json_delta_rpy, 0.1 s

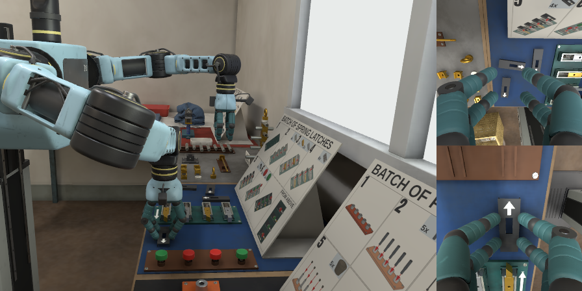R 335 -123 21, 0 0 -100, -100 -1 0, 21, tips 19 -18 131, 19 19 131, -19 18 131, -19 -18 131. L 508 196 190, 0 0 -100, 0 -100 0, 30, tips 18 23 131, 19 -23 131, -19 -23 131, -19 23 131. Base. Camera 371 -888 419, 11 97 -24, 99 -10 4

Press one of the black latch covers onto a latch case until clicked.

{"right": {"grip": 0.18, "thumb": {"thumb_x": 0.0, "thumb_y": 1.0, "thumb_z": 0.1}, "index": {"index_x": 0.0, "index_y": -3.0, "index_z": 0.0}, "middle": {"middle_x": 0.0, "middle_y": -2.1, "middle_z": 0.5}, "ring": {"ring_x": 0.0, "ring_y": 2.0, "ring_z": 0.5}}}
